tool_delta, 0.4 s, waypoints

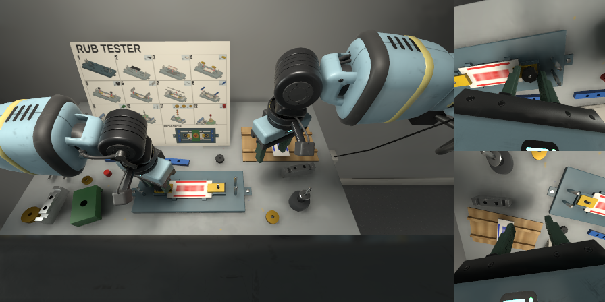R 110 392 262, 0 100 0, -89 0 -45, 57. L -179 467 206, -1 100 0, -93 -1 37, 34. Base. Head 0 56. Camera 516, 0 83 56, 100 0 0

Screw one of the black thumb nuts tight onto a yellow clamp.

R500500500 L500500501500500398500 B500500500 E500500
